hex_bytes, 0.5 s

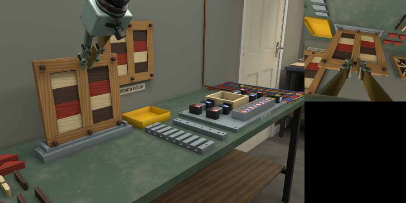R -231 105 887, -48 71 52, -73 0 -68, 14. Base. Camera 412, -1 28 96, 100 3 0

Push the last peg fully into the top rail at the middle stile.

8577FF7B4800800800F42800800800
